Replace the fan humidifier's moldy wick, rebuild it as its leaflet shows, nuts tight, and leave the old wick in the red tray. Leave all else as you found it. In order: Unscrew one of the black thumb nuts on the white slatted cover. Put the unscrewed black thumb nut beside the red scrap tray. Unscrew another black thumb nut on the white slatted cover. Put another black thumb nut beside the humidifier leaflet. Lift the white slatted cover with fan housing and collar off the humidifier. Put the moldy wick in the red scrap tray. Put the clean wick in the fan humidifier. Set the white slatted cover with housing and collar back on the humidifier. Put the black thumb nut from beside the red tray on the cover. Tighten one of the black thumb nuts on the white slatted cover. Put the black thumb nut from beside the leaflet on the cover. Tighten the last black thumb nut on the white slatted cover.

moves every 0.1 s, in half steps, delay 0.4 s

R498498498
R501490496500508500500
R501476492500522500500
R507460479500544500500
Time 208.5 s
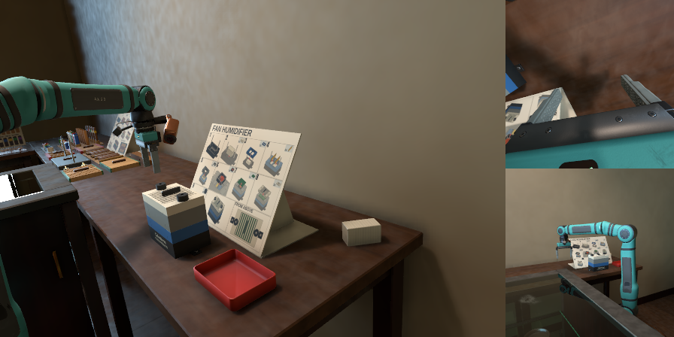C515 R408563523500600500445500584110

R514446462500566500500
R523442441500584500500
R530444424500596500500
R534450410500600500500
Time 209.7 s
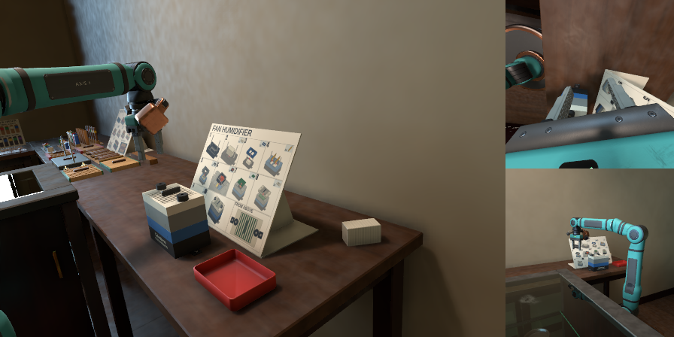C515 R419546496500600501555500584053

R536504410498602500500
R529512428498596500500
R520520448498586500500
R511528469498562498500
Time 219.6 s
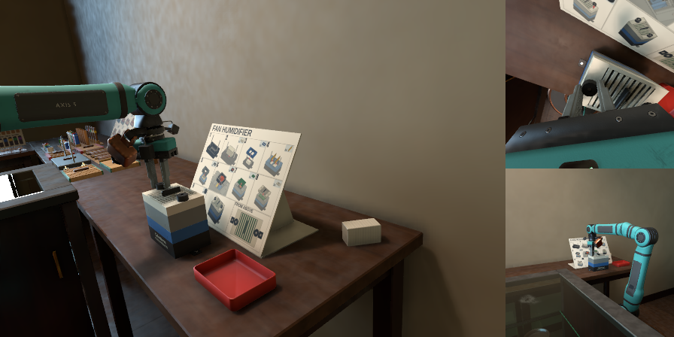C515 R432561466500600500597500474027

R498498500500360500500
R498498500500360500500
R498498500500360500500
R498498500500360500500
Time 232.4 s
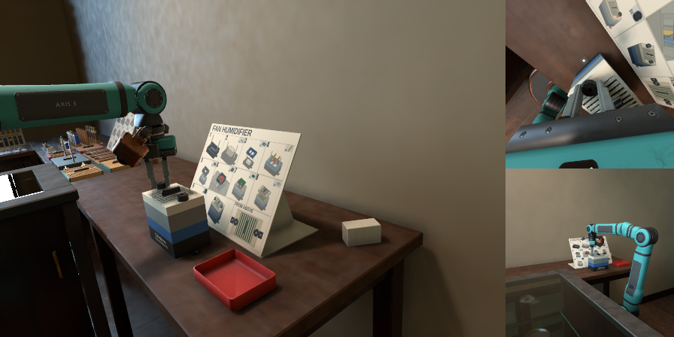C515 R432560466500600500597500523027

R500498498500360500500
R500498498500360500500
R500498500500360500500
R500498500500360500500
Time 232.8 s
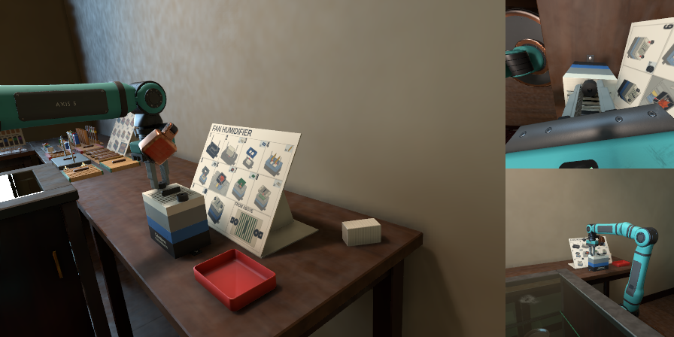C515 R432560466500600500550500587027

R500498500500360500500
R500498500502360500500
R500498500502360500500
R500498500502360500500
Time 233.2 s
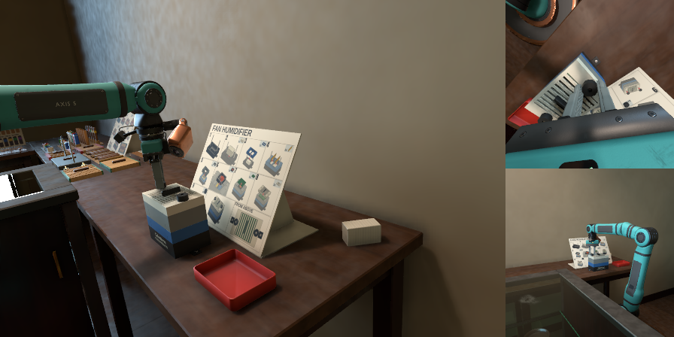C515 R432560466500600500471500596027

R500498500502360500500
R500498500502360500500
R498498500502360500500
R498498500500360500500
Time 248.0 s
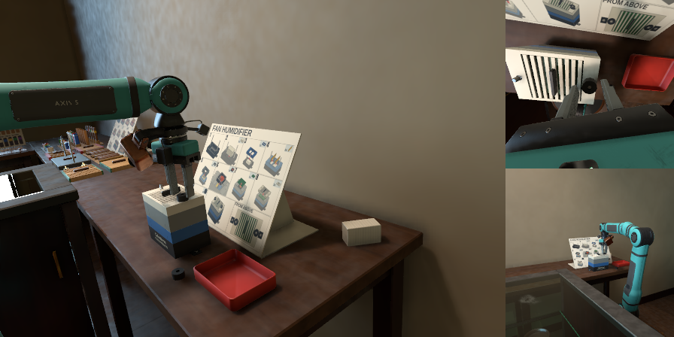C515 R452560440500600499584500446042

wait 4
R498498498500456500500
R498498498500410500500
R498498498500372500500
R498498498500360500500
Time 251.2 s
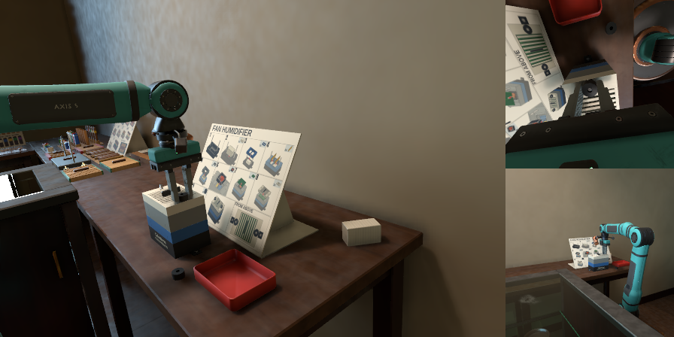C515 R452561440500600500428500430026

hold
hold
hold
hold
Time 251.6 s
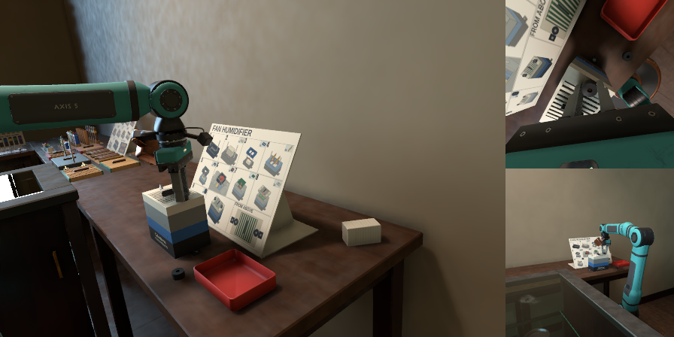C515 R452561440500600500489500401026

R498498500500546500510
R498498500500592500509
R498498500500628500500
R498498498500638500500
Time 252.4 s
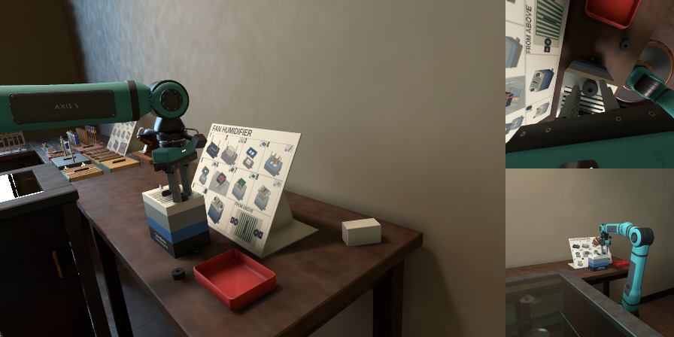C515 R452561440500600500454500411035

R498498500500638498500
R498498500500638498500
R498498500500640498500
R498498500500640500500
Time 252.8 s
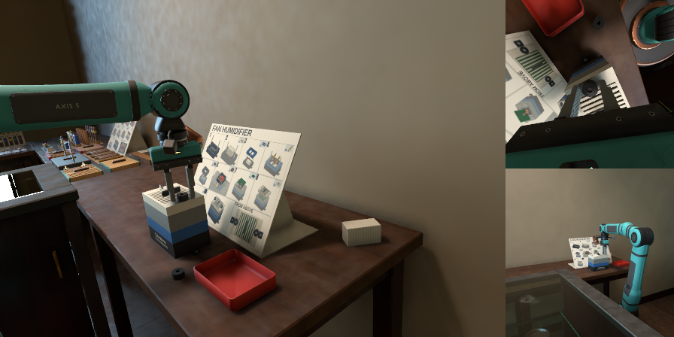C515 R452561440500600500404499473035

R498498498500640500500
R498498498500640500500
R498498498500640500500
R498498500498640500500
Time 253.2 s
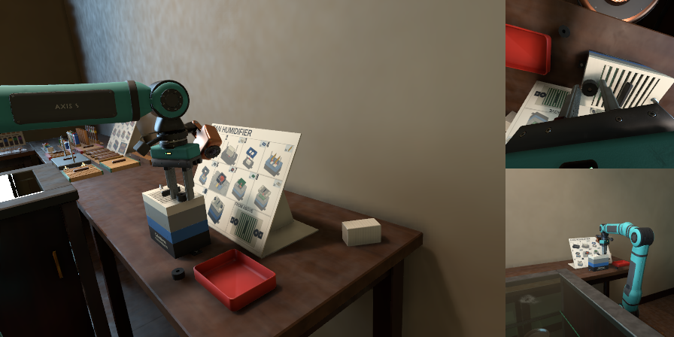C515 R452561440500600500414500551035

R498498500498638500500
R498498500498638500500
R498498500500640500500
R498498500500640500500
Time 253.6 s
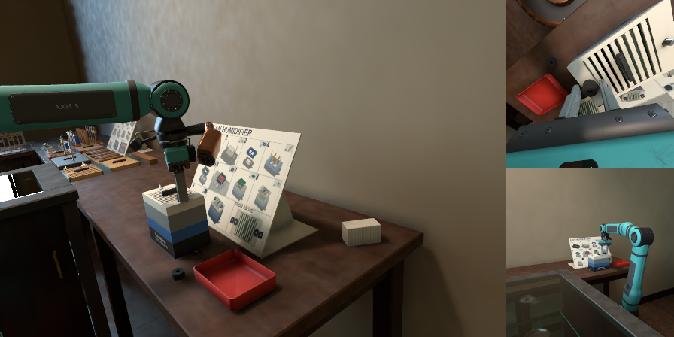C515 R452561440500600501479499598035

R498498500500640500500
R498498498500638500500
R498498498500640500500
R498498498500640500500
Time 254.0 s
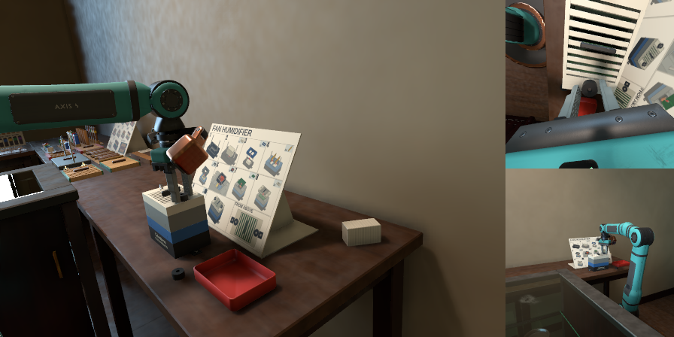C515 R452561440500600500556500583035

R498498500500640500500
R498498500500632500500
R498498500500594502500
R498498500500550502465
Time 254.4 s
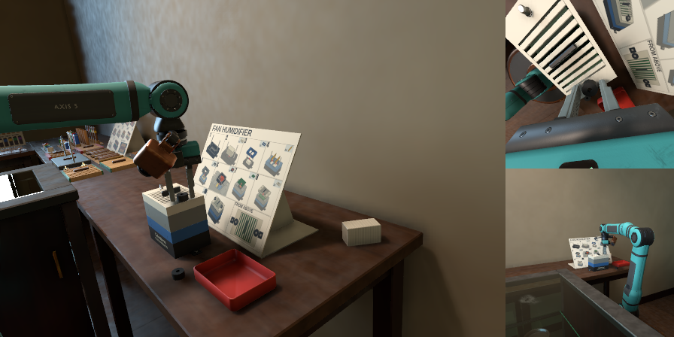C515 R452561440500600500599500515035

R500498500500518500500
R498498500500498500500
R498498500500456500500
R498498500500412500500
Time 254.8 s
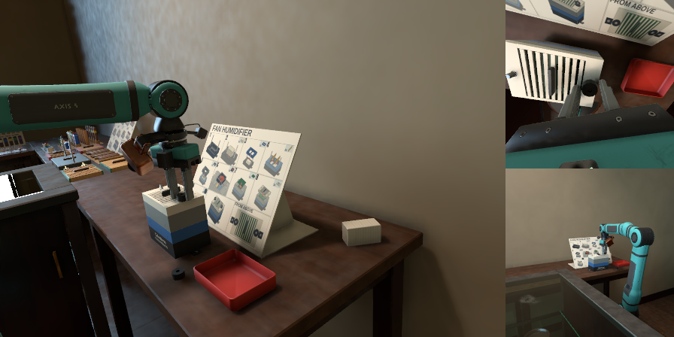C515 R452561440500600500586500449035

R498498500500376500500
R498498500500364500500
R498498500500360500500
R498498500500360500500
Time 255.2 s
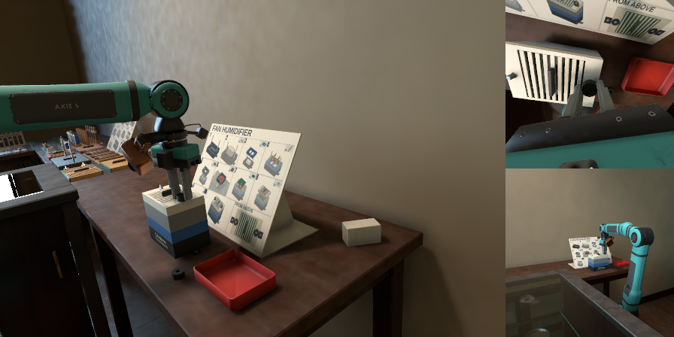C515 R452561440500600500590500457026

R498498500500360500500
R498498500500360500500
R498498500500360500500
R498498500500360500500
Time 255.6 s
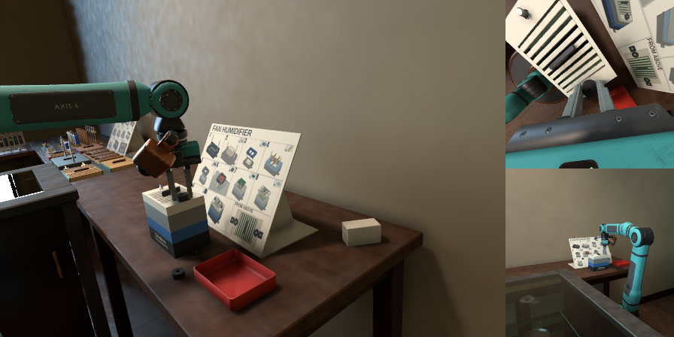C515 R452561440500600500597500523026

R498498500500360500500
R498498500500360500500
R498498500500360500500
R498498500500362500500
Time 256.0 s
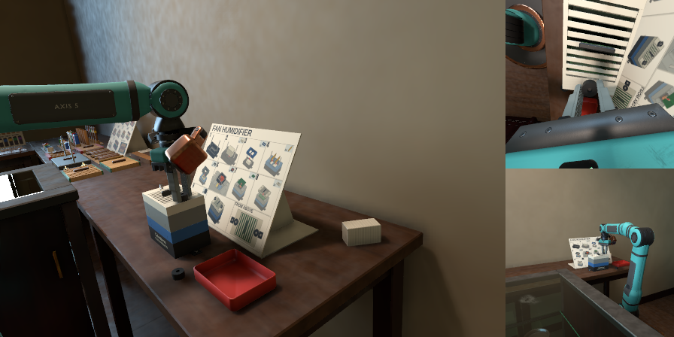C515 R452561440500600500541500591026

R498498500500362500500
R498498500500360500500
R498498500500360500500
R498498500500360500500
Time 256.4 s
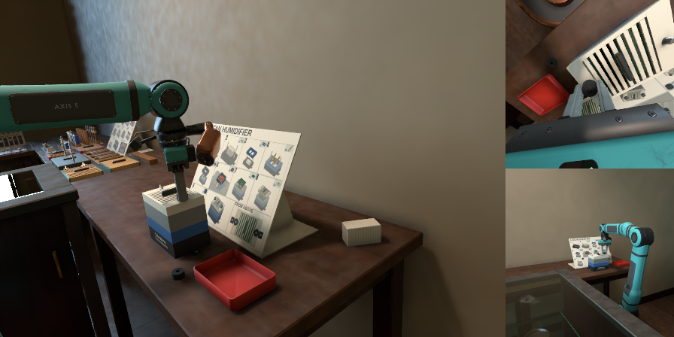C515 R452561440500600500461500592026

R498498500500360500500
R498498500500360500500
R498498500500360500500
R498498500500360500500
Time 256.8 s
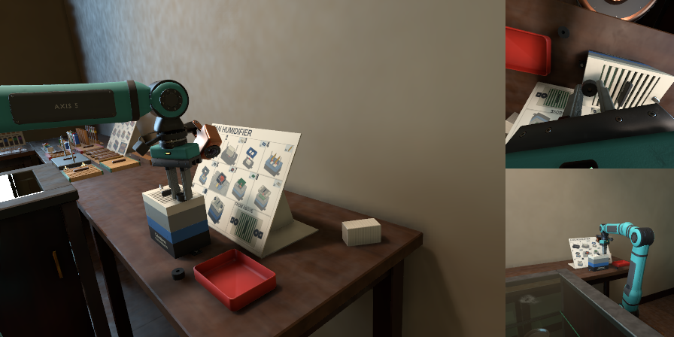C515 R452561440500600500410500544026

R498498500500360500500
R498498500500360500500
R498498500500360500500
R498498500500368500500
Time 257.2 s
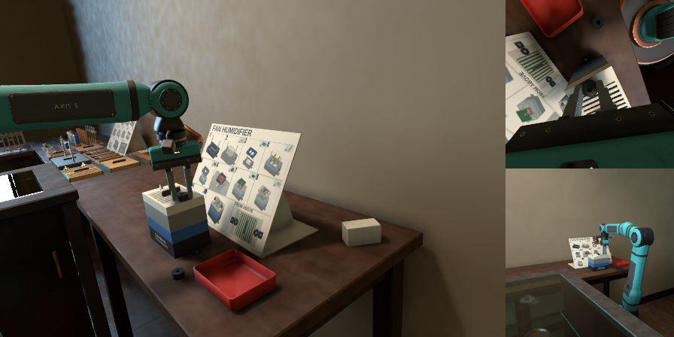C515 R452561440500600500411500455026

R498498500500406500500
R498498500500450500500
hold
hold
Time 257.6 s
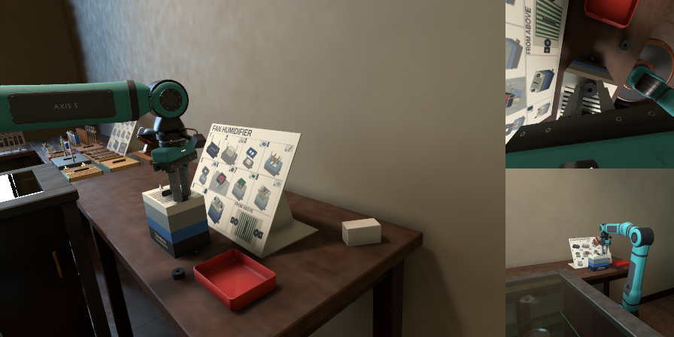C515 R452561440500600500471500404026

hold
hold
R498498500500544500510
R498498500500590500509
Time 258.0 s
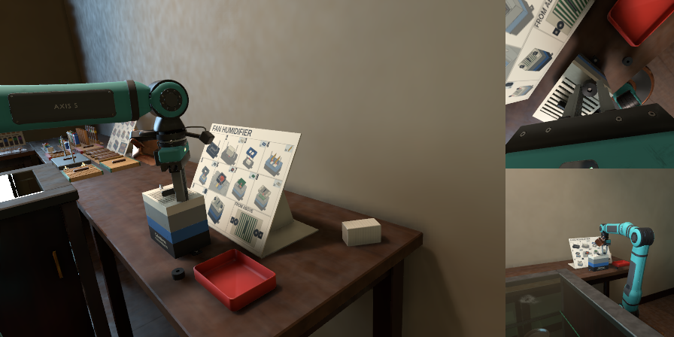C515 R452561440500600500502500400026

R498498500500626500500
R498498498500636500500
R498498498500640500500
R498498498500640500500
R498498500500640500500
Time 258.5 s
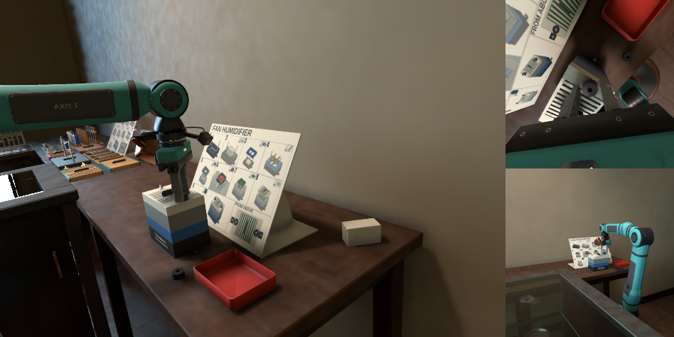C515 R452561440500600500482500402035

R498496500500640500500
R498496500500640498500
R500498498500640498500
R498498498500638498500
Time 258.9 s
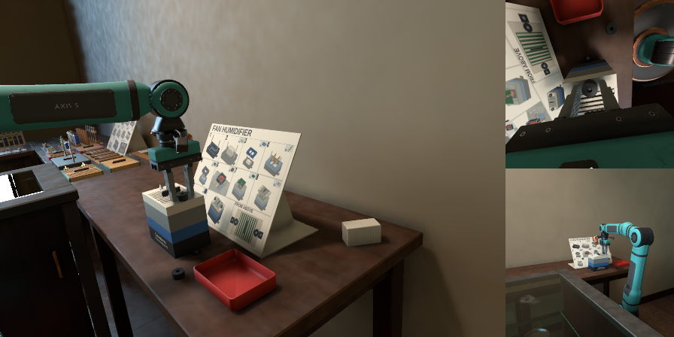C515 R452561440500600500417500445035

R498498500500638500500
R498498500500640500500
R498498500500640500500
R498498500500640500500
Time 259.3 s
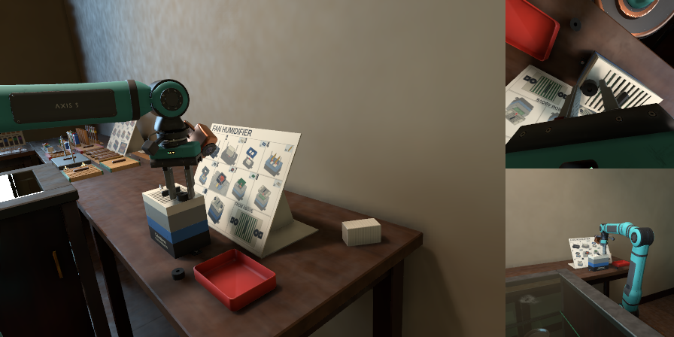C515 R452561440500600500403500523035

R498498500500640500500
R498498500498640500500
R498498498498640500500
R498498498498638500500
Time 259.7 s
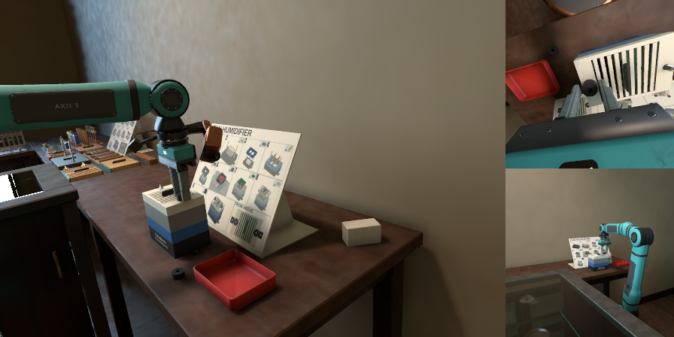C515 R452561440500600500450500587035

R498498498500638500500
R498498500500638500500
R498498500500640500500
R498498500500640500500
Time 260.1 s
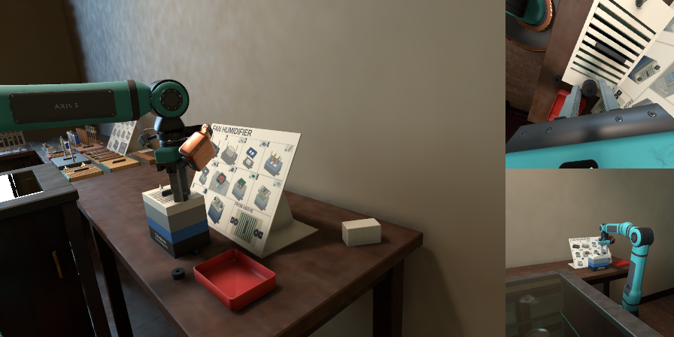C515 R452561440500600500529500596035

R498498500500640500500
R498498500500640500500
R498498500500632500500
R498498498500594500500
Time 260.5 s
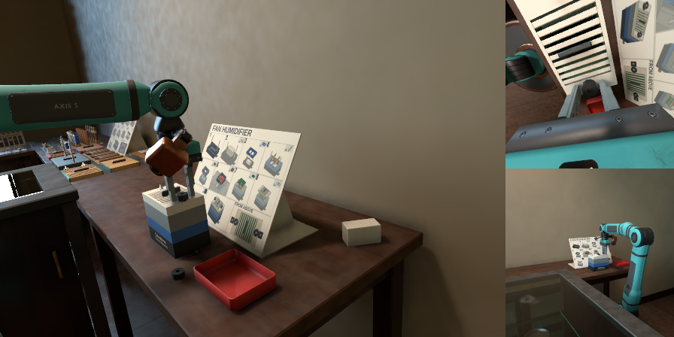C515 R452561440500600500589500545035

R498498498500550500465
R498498498502518500500
R498498500502498500500
R500498500500456500500
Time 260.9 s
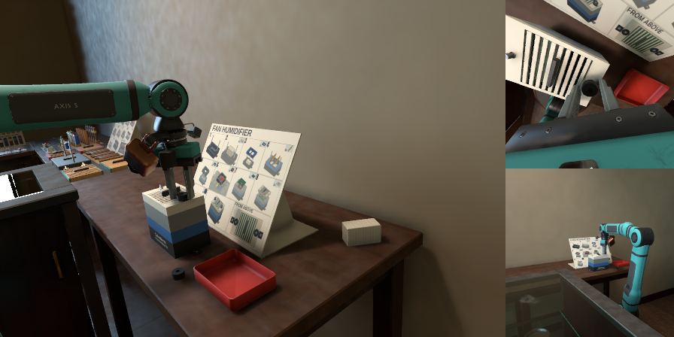C515 R452561440501600500594499466035

R500498500500412502500
R500498500500378502500
R498498500500364500500
R498498500500360500500
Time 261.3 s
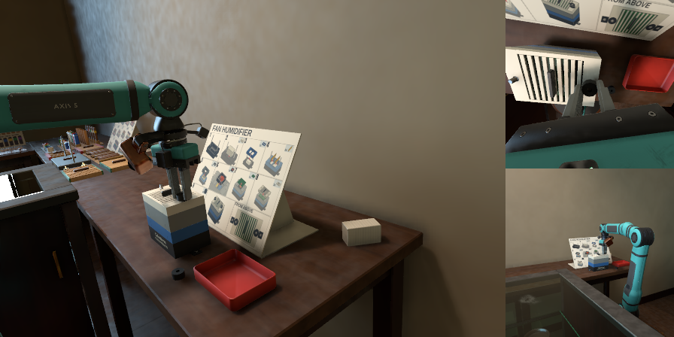C515 R452561440501600500584500446026

R498498500500358500500
R498498500500360500500
R498498500500360500500
R498498500500360500500
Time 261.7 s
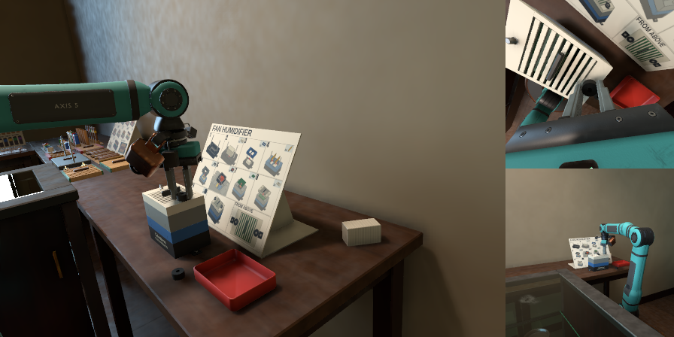C515 R452561440500600500600500502026

R498498500500360500500
R498498500500360500500
R498498500500360500500
R498498500500360500500
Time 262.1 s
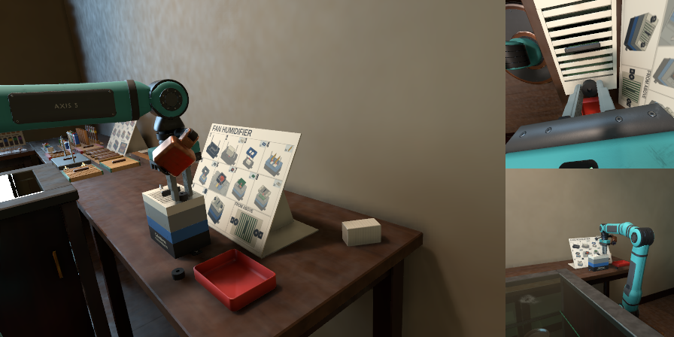C515 R452561440500600500567500575026

R498498500500360500500
R498498500500360500500
R498498498500360500500
R498498498500360500500
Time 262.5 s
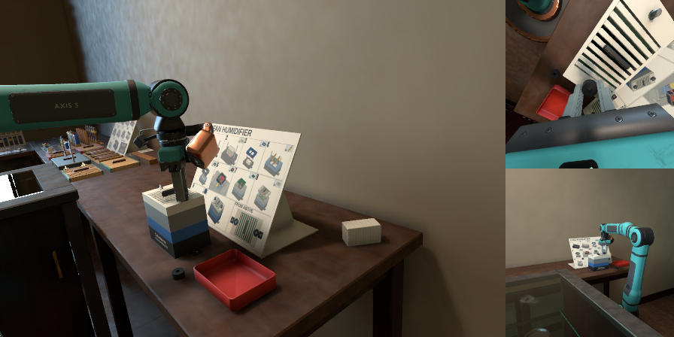C515 R452561440500600500491500600026

R498498498500360500500
R498498498500360500500
R498498498500360500500
R498498498500360500500
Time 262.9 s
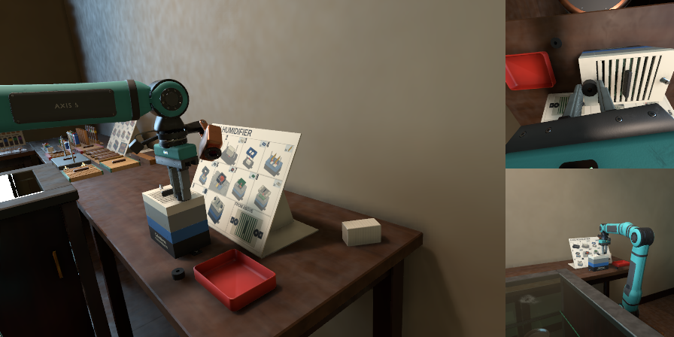C515 R452561440500600500421500561026

R498498498500360500500
R498498498500360500500
R498498500500360500500
R500498500500360500500
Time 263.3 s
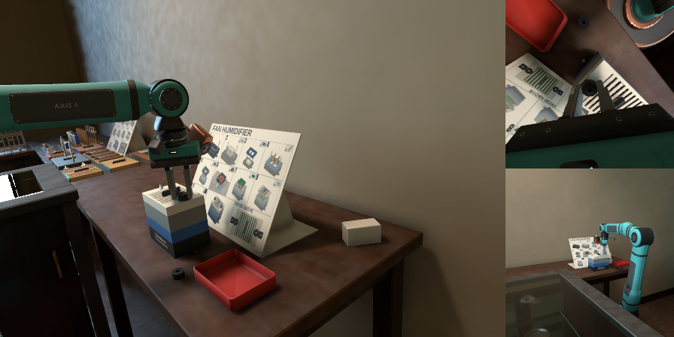C515 R452561440500600500401500484026

R500498500500368500500
R500498498500406500500
R500498498500450500500
hold
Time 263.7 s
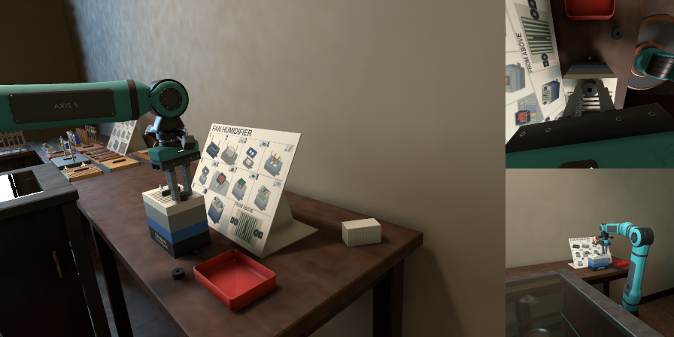C515 R452561440500600500444500417026

hold
hold
hold
R500498500500546500510
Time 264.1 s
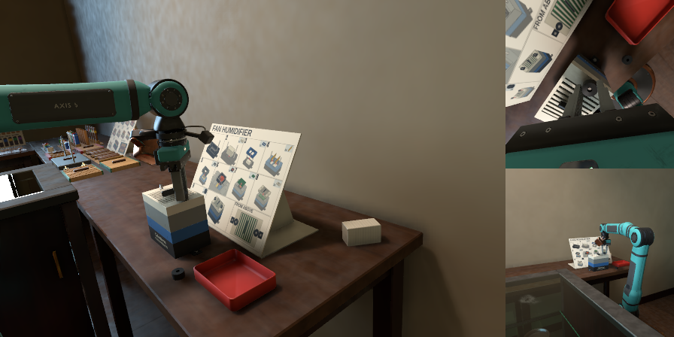C515 R452561440500600500501500400026

R500498500500592500509
R498498500500628500500
R498498498500638500500
R496498497500638500500
